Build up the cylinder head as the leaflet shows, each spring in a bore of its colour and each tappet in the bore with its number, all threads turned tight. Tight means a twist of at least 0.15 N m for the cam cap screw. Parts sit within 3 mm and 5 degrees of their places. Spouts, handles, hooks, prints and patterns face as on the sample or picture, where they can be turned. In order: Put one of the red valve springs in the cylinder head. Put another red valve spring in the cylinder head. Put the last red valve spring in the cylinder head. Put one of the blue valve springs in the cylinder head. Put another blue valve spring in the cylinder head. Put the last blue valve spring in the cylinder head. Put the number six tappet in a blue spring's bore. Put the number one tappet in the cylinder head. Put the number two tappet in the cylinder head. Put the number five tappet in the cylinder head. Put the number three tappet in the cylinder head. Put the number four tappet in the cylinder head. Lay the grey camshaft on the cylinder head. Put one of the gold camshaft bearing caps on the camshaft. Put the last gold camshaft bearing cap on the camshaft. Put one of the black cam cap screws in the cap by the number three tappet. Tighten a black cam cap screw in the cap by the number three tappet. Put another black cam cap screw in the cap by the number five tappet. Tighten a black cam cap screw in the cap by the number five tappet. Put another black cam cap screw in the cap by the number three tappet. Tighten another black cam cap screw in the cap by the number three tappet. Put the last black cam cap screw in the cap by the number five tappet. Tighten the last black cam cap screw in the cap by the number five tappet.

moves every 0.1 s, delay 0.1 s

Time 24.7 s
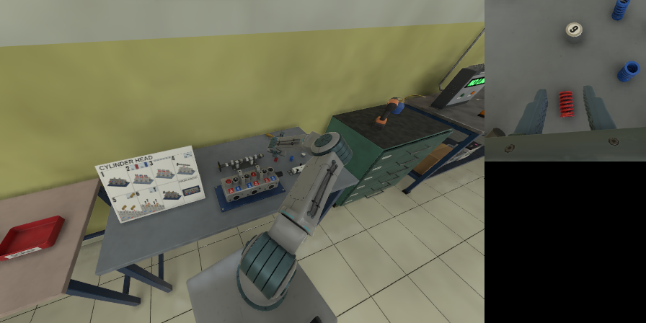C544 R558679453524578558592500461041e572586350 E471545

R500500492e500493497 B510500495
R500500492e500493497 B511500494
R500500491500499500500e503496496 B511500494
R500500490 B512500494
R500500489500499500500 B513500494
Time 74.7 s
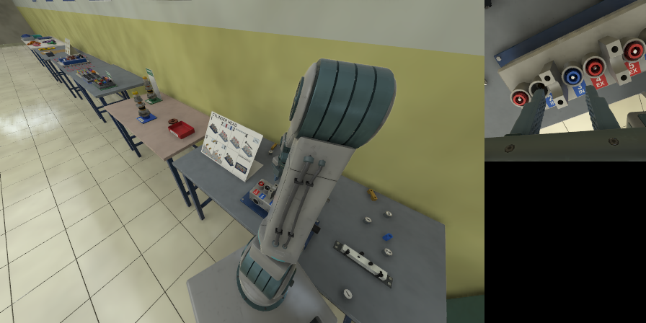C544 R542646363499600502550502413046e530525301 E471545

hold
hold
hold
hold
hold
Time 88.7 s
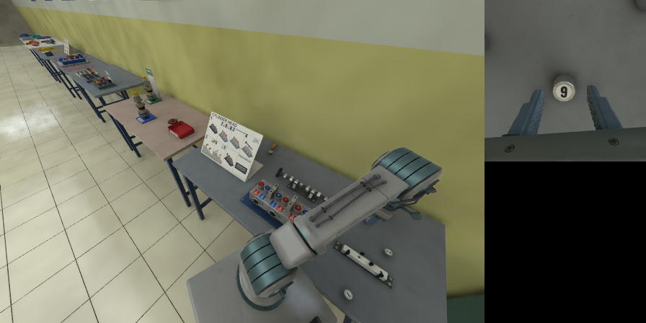C544 R654688342500600500435500424050e593571313 E471545

R500510500
hold
hold
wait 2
R500500500500500500460
R500500500500500500460
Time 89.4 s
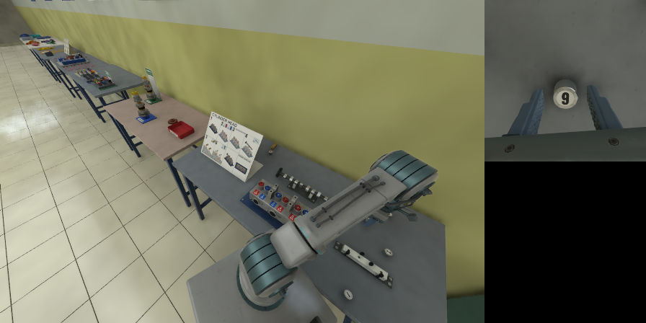C544 R654691342500600500435500424050e594574314 E471545

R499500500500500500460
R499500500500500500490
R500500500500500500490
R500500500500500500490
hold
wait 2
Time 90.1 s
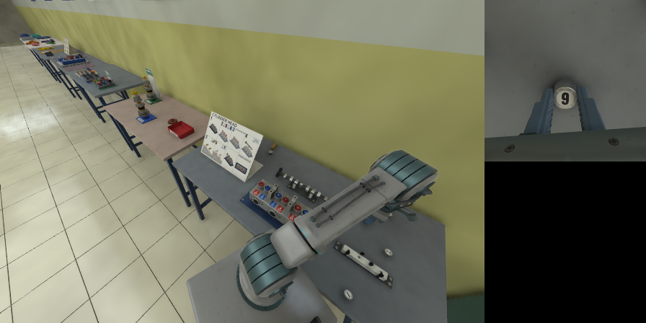C544 R654691342500600500435500424027e594574314 E471545

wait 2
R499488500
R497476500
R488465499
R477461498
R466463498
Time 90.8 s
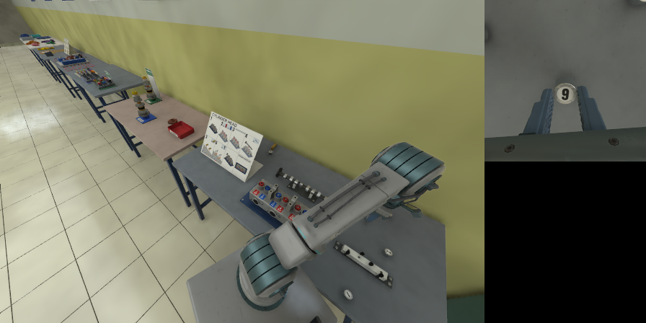C544 R650680342500600500435500424028e590567313 E471545

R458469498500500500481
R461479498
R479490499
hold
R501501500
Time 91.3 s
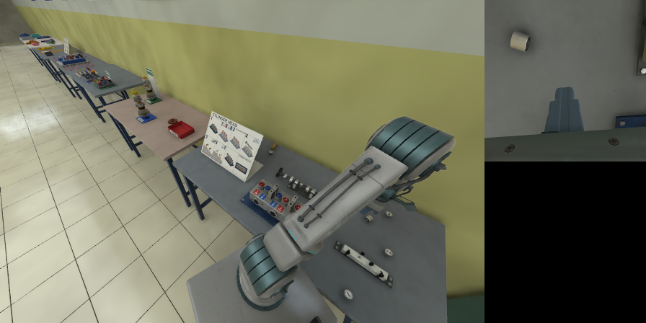C544 R635668341501600500435501424000e577550310 E471545

hold
R499499500500500500540
R502501501500497500540
R506504502501492501540
R510506502502487503511
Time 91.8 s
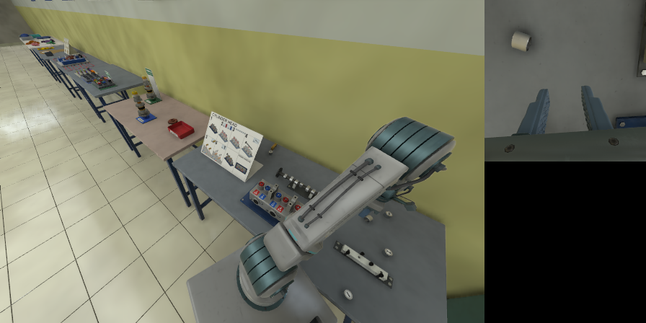C544 R635669341501600500438500422046e578550310 E471545

R514508502502482504500
R516509504502479504500
R516510505502478504500
R516510504502478504500
R516509503502478504500
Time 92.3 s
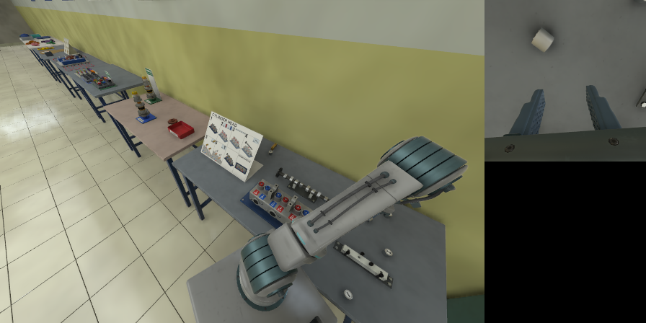C544 R643673343493600502469500405048e587559306 E471545

R516509503501478505500
R516509504501478505500
R516510504500478504500
R517510502500478504500
R516510502500478505500
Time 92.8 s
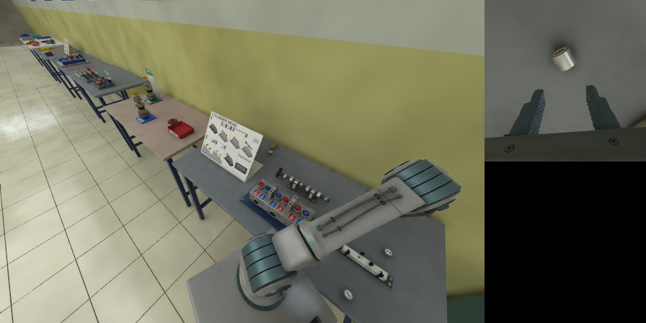C544 R651679345484599498510500400048e597573305 E471545

R516509502499478505500
R514508503499481503500
R510506502499486502500
R506503500499492501500
R503501500500497501500
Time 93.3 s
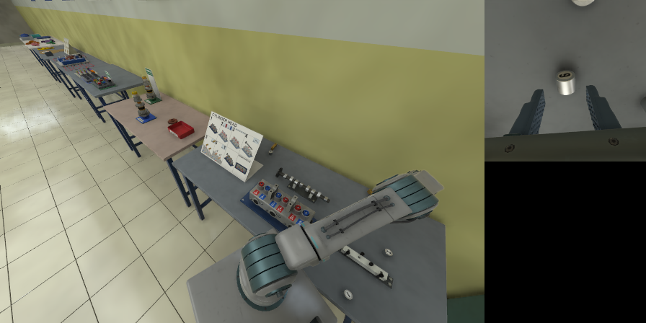C544 R659683346479597490542500409048e602589309 E471545

hold
hold
R500501500
R500507500
R500513501
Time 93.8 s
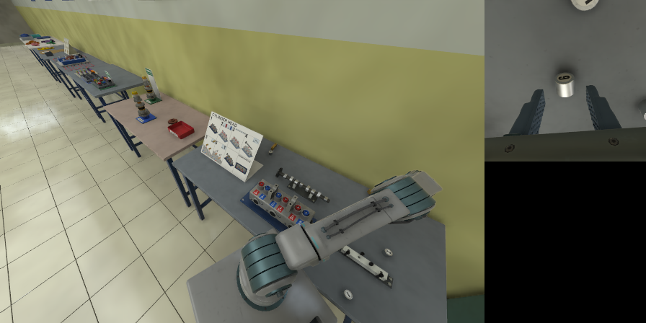C544 R659683346478597490543501410048e603591309 E471545

R499517501
R500517500500500499500
R500516500
R500515500
R500509500
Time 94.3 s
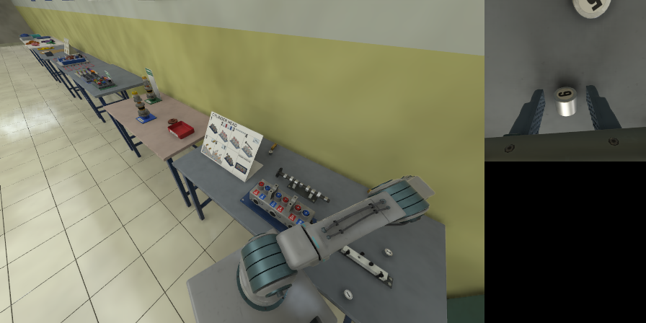C544 R659693346479597490543500410048e604597310 E471545

hold
hold
R499500500500500500460
R500500500500500500460
R500500500500500500461
hold
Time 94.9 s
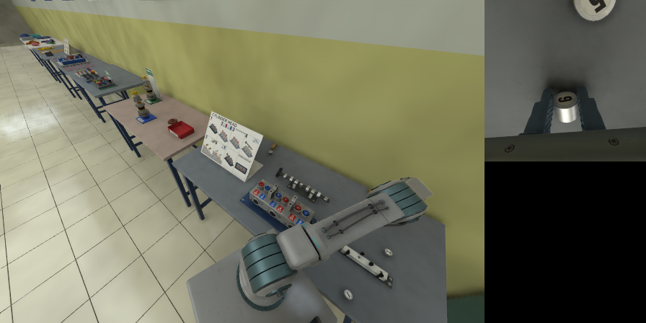C544 R659694346479597490543500410027e604597310 E471545

hold
hold
R499491500500502499500
R497482499500506497500
R494477496499517493500
R489476494499528490500e486451490
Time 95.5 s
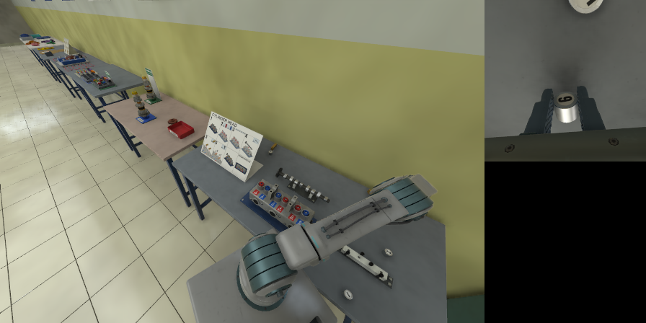C544 R658689346481598491537499407027e603593310 E471545

R486475493499534487500
R485476492499536486500
R483477493498536486500
R481479494498536487500
R480481494497537487500
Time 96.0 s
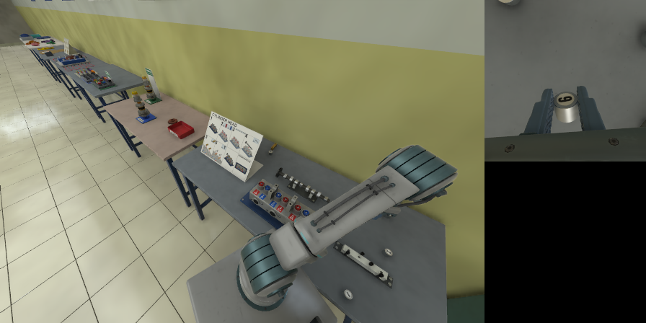C544 R650676342502600495473496404027e591566309 E471545

R478482493496537487500
R476483492492536490500
R474484491488536493500
R472485492486537495500
R470486493486537495500
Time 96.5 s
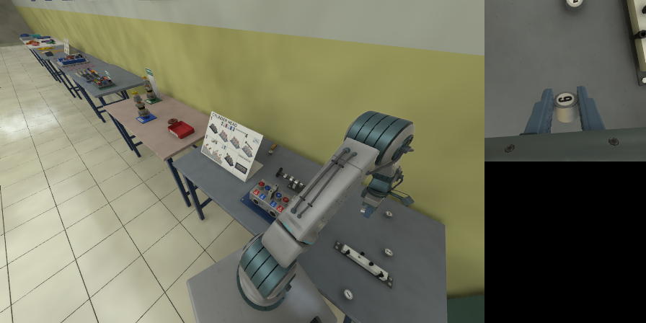C544 R636667337512596473414496449027e569552325 E471545

R469487493486537495500
R468488493486537495500
R467488494486537497500
R466487495487537499500
R464488496487536504500
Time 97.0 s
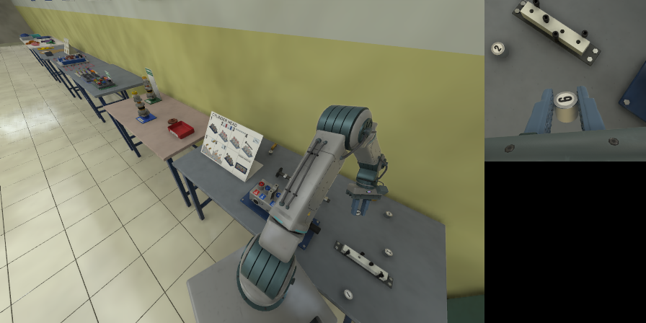C544 R621660334494586450400498509027e561554335 E471545

R463488497488536508500
R463488498489537510500
R464487498489537510500
R464488499489537510500
R464489501489537510500
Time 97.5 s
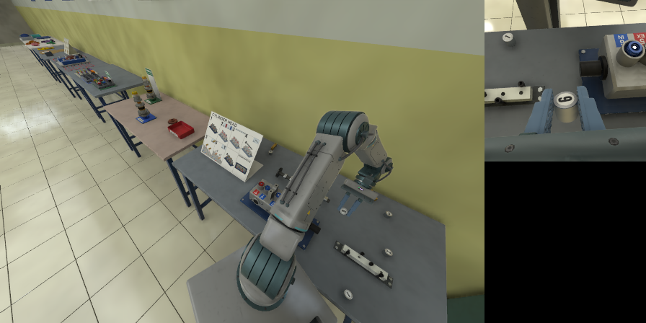C544 R601654333449571452428496570027e564559338 E471545

R465490502491537511500
R466491503494537512500
R467492504499537514500
R469494506502537515500
R471497506503537515500
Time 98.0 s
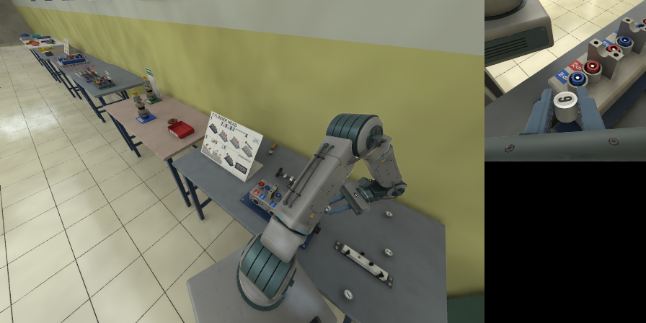C544 R583649334415552492489496599027e568559334 E471545

R473500507503537514500
R475503507503537514500
R478505506503536513500
R483507504503529511500
R489507502502520508500e511508496
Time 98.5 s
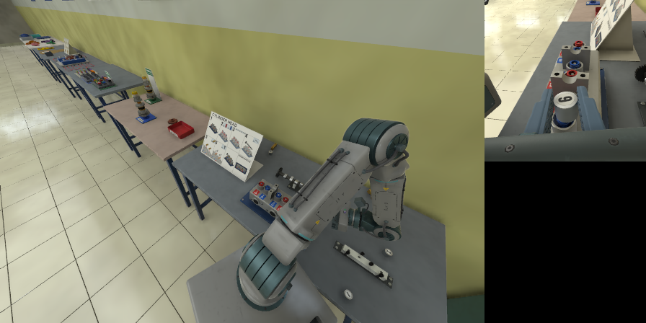C544 R568651337421527556557498582027e576558324 E471545

R495504501501510504500
R498501501500503501500
hold
R500500500
R500501500
